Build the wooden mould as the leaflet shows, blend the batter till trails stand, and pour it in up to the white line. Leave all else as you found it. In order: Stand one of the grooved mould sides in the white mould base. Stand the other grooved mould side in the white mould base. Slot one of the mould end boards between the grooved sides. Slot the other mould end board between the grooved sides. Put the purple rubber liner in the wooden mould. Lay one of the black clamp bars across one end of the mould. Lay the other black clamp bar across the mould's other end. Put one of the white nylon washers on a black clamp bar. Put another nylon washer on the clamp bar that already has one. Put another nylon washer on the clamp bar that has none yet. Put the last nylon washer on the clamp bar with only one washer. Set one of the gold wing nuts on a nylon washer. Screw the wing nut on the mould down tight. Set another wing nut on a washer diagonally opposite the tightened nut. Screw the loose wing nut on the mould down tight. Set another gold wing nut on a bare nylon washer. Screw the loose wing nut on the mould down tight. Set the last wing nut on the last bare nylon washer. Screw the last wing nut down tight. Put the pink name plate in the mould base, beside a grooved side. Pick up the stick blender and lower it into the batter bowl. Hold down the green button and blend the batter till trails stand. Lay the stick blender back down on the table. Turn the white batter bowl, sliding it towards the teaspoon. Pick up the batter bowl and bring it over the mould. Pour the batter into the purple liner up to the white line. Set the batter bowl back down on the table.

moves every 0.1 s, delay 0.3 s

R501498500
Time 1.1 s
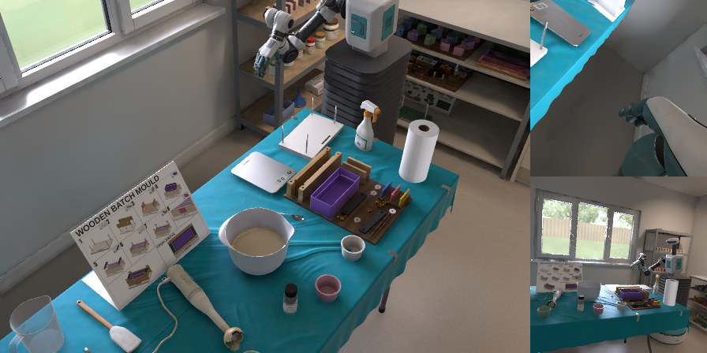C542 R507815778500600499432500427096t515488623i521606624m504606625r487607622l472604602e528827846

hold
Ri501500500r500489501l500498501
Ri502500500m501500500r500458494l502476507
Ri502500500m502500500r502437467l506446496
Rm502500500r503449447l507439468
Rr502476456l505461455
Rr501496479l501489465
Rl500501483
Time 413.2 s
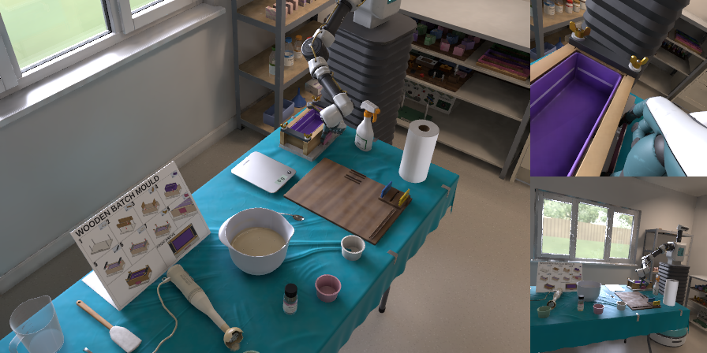C542 R567848700481597515559499581043t515507625i515587625m506545563r490543556l478542551e553772744

R500501501
hold
hold
hold
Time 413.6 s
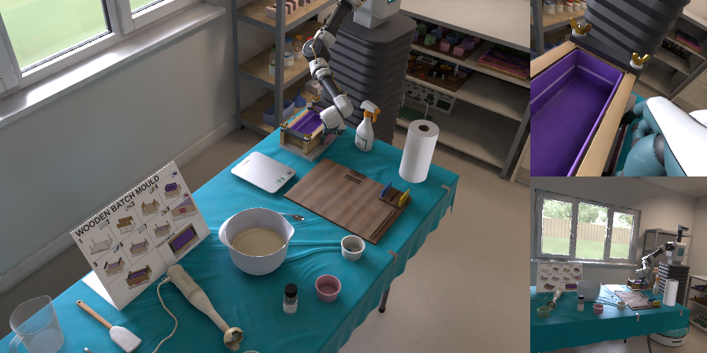C542 R566849700481597514559499581043t515507625i515587625m506545563r490543556l478542551e554773744

R501498501t500507500i500492500
R501497501t500499500i500499500
Rt500498500i500502500
R500496501t500496500i500504500
R501496501t500494500i500506500m500499503r500499502l500499501
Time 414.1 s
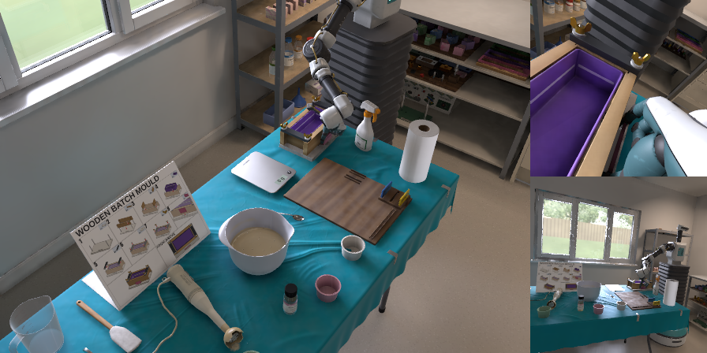C542 R567849700481597514559500581044t515507625i515588625m506545563r490543556l478542551e554774744

R501495501t500494500m500499506r500498506l501497503
Rr500499504l500499503
Rm500500506r500499503l501498505
Rm500500506r500499505
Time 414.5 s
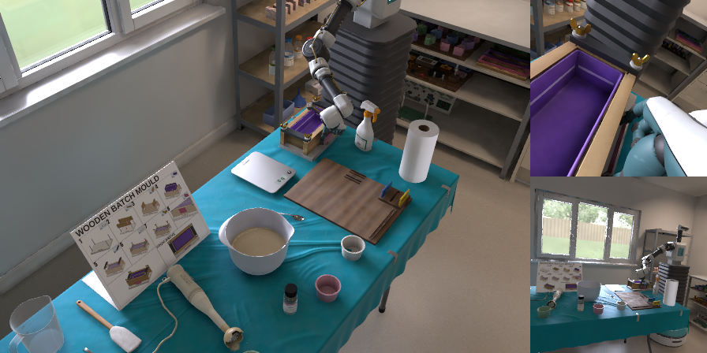C542 R567849700481597514559500581052t515502625i515593625m506544564r490542557l478542552e554773743

Rl500500503
Rm500500503r500500504l500500502
Rl500500502
R501495501
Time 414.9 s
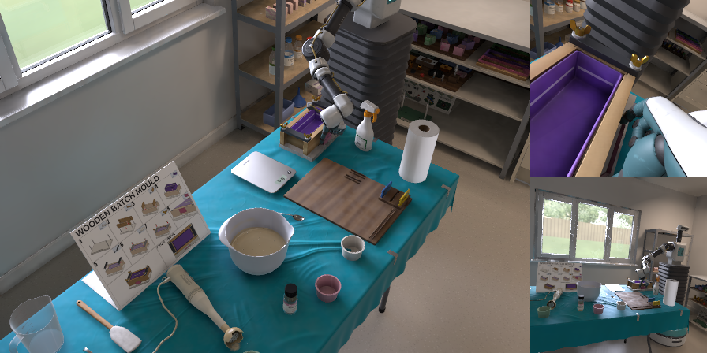C542 R567848700481597514559499581055t515499625i515594625m506543572r490540563l479539557e554773743

R501490500l501500501
R502483498499503500500
R505477493498507500500
R508474488497511500500
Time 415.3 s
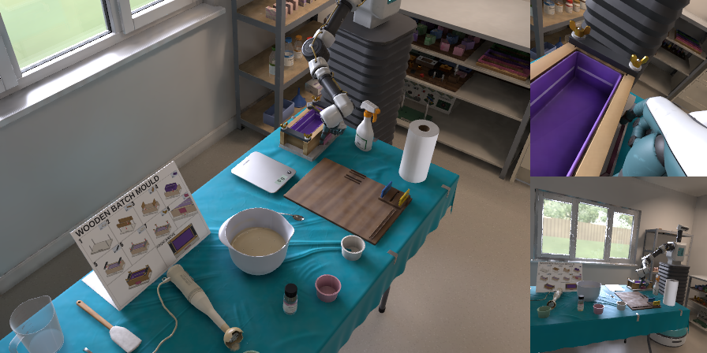C542 R567848700481597514559499581055t515499625i515594625m506543574r490540566l478539559e553773743

R511475482496515500500
R513477479496518501500
R513479477495520501500
R514479477495520501500
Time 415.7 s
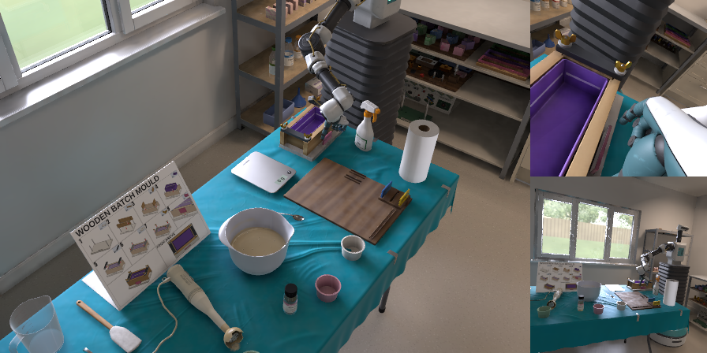C542 R569840696482598513567502574055t515499625i515594625m506543574r490540566l479539559e549766742

R514479477495520501500
R514479477495520501500
R514478477495520502500
R514478477495520502500
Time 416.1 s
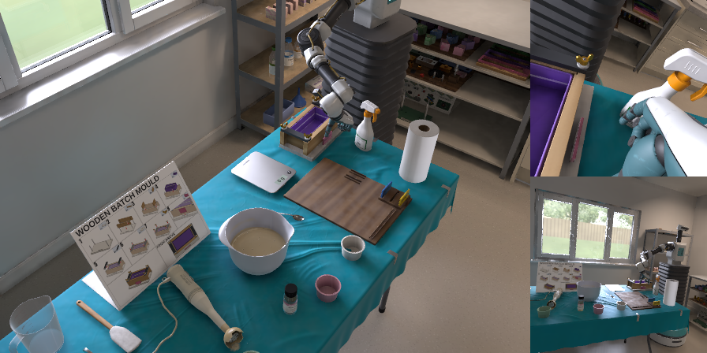C542 R574832687484598512584507554055t515499625i515594625m506543574r490540566l479539559e547760739

R514479478495519502500
R514479477495519503500
R514479477496519503500
R515479477496520503500
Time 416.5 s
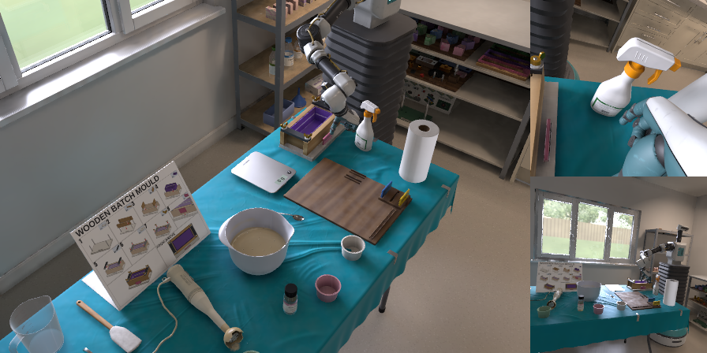C542 R579824677485598510595512529055t515499625i515594625m506543574r490540566l479539559e546754737

R514479477496520503500
R514479477496520504500
R514479477497520504500
R515480478497519504500
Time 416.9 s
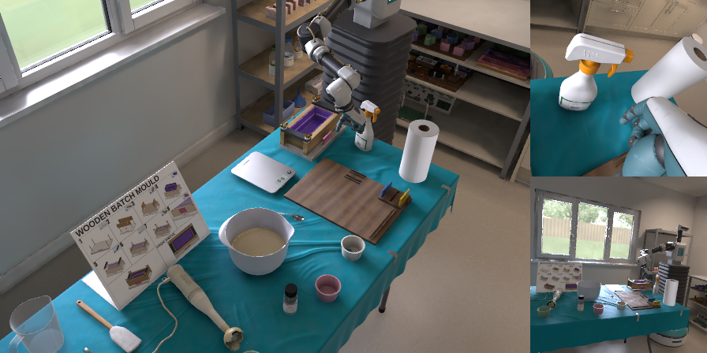C542 R584817668483598509599517503055t515499625i515594625m506543574r490540566l479539559e547752735

R514480479497518504500
R512483483498515504500
R508488488499511503500
R505493494499506502500
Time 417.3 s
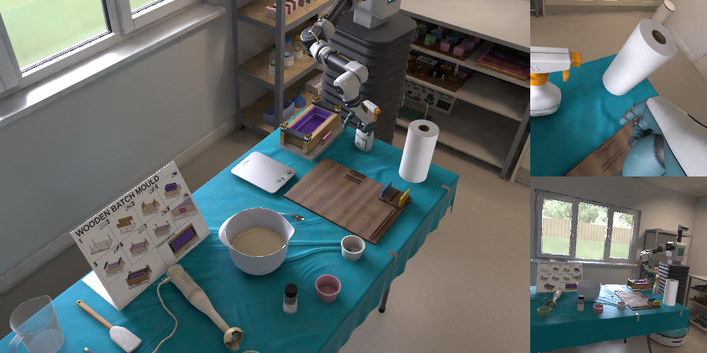C542 R589809658480598510595521477055t515499625i515594625m506543574r490540566l479539559e551755733

R502496498
hold
hold
hold
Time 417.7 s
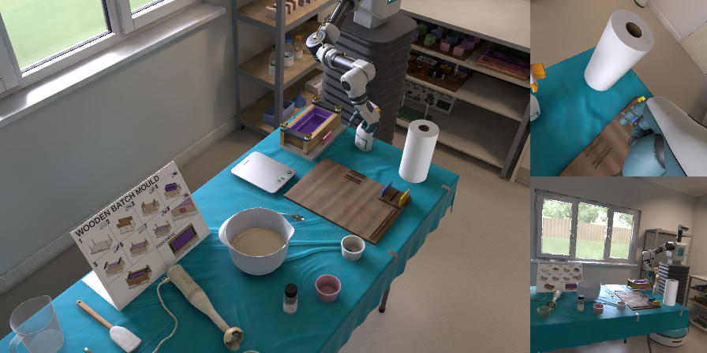C542 R592805654478597511590524464055t515499625i515594625m506543574r490540566l479539559e557759731

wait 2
Rt500499500i501502500m500500504
Rt500495500i504506500m499505522
Rt500492499i506508500m498527543
Rt500491498i506507499m499552544
Rt500493498i505505499m500555527
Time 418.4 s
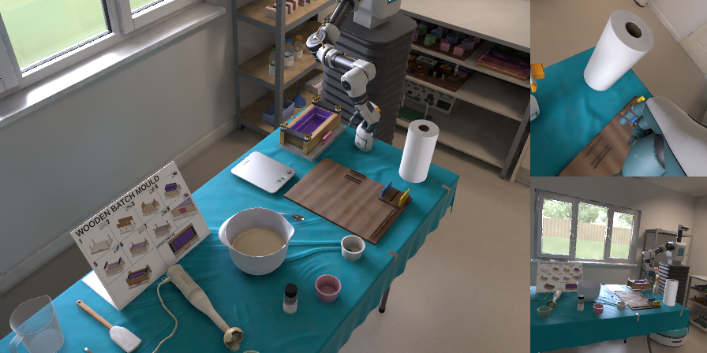C542 R592805654478597511590524464055t515499625i515595625m506543575r490540566l479539559e557759731

Rt500496499m502534507
Rm502517500
Rm501507500
hold
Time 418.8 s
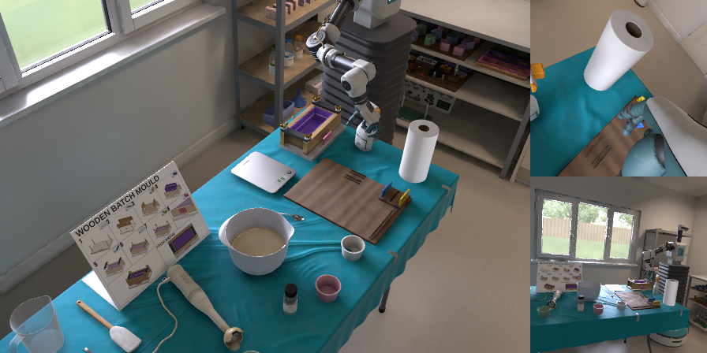C542 R592805654478597511590524464091t515490623i522602625m505589625r490540566l479539559e557759731

hold
hold
B501500499
B503501498
B506503497
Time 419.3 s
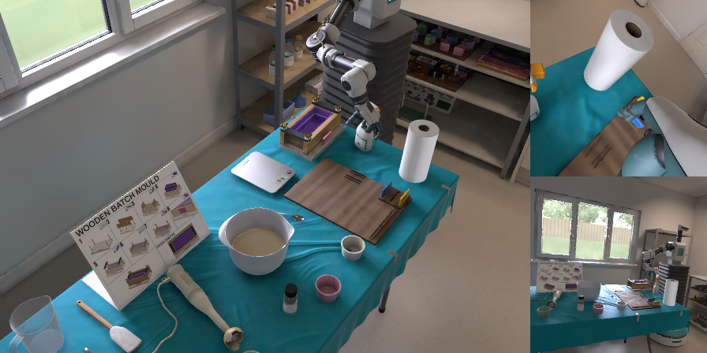C542 R592805654478597511590524464096t515488623i523606624m506606625r490540566l479539559e557759731

B509504495
B512505493
B515507491
B519508490
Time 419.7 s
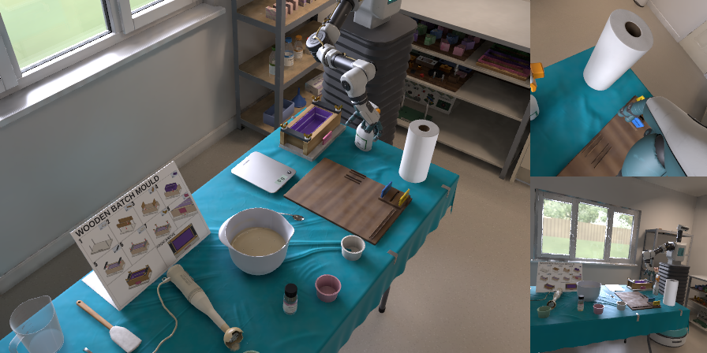C542 R592805653478597511590524464096t515488623i523606624m506606625r490540566l479539559e558759731

B522509488
B524510487
B527512485
B529513484
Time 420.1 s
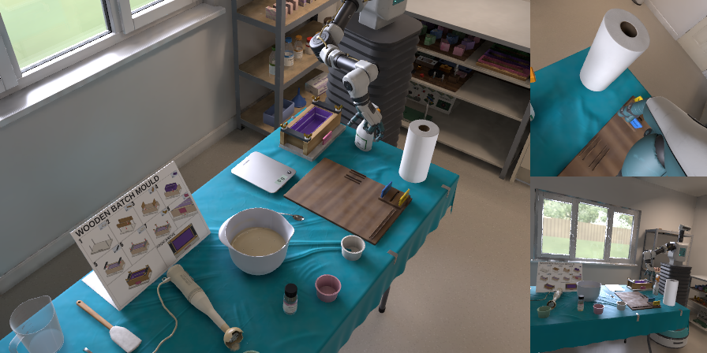C542 R594805652479597512589524461096t515488623i523606624m506606625r490540566l479539559e561759730

B532514482
B535515480
B538515479
B540516478
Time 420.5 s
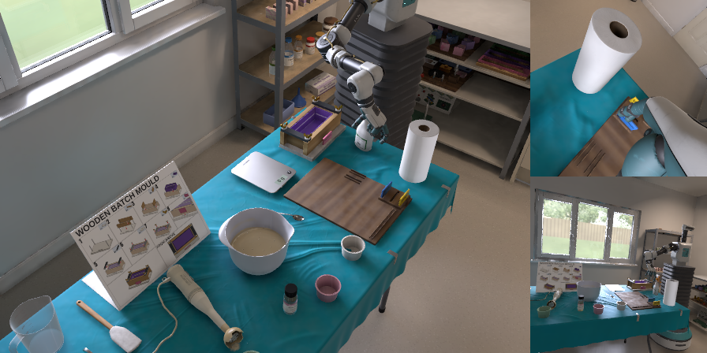C542 R598805648479597513587524458096t515488623i523606624m506606625r490540566l479539559e568759728

B542517476
B544519475
B546519474
B548520473
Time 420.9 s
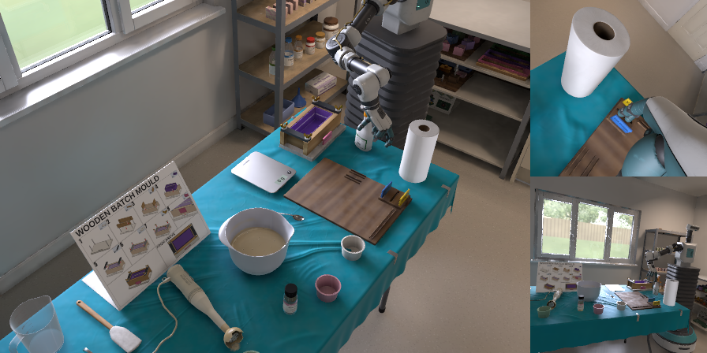C542 R602805643480597514585524452096t515488623i523606624m506606625r490540566l479539559e577759724

B550520472
B551521472
B552521471
B554522470
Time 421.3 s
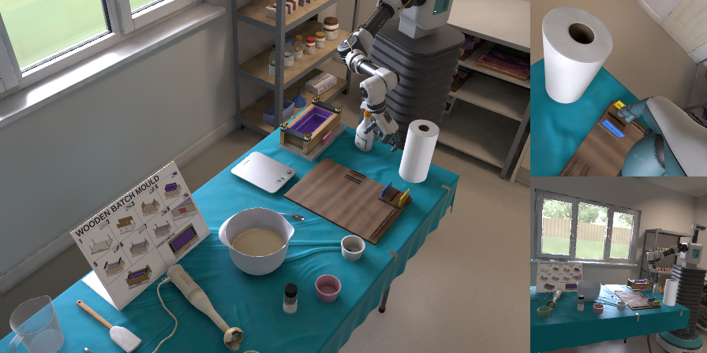C542 R607805637481597515581524446096t515488623i523606624m506606625r490540566l479539559e588759719

B555523469
B556523469
B556523469
B557523468
